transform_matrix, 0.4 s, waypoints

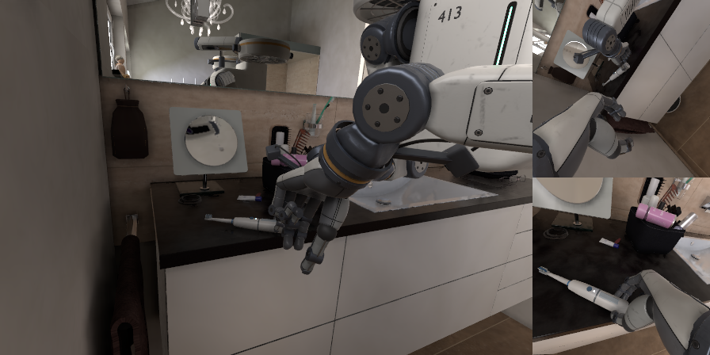R 234 -272 23, 31 -19 -93, -52 -85 0, 24, tips 16 28 124, 24 66 125, 7 67 125, -10 40 65, -21 40 59. L 344 -4 113, 24 -6 -97, 23 97 -1, 41, tips 15 -19 124, 23 -75 125, 6 -74 125, -10 -41 66, -21 -39 59. Camera 529 270 293, -41 -88 -25, -91 41 6
right matrix: 0.796 -0.519 0.312 0.234 -0.483 -0.855 -0.192 -0.272 0.366 0.003 -0.931 0.023; gripper: 0.024; thumb: 0.016 0.028 0.124; index: 0.024 0.066 0.125; middle: 0.007 0.067 0.125; ring: -0.010 0.040 0.065; little: -0.021 0.040 0.059
left matrix: -0.945 0.226 0.238 0.344 0.218 0.974 -0.061 -0.004 -0.245 -0.006 -0.969 0.113; gripper: 0.041; thumb: 0.015 -0.019 0.124; index: 0.023 -0.075 0.125; middle: 0.006 -0.074 0.125; ring: -0.010 -0.041 0.066; little: -0.021 -0.039 0.059

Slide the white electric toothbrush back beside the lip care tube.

right matrix: 0.796 -0.519 0.311 0.234 -0.483 -0.854 -0.192 -0.272 0.366 0.003 -0.931 0.023; gripper: 0.008; thumb: 0.017 0.051 0.117; index: 0.022 0.056 0.122; middle: 0.006 0.054 0.121; ring: -0.010 0.040 0.061; little: -0.020 0.040 0.055
left gripper: 0.040; ring: -0.010 -0.041 0.065; little: -0.021 -0.040 0.060
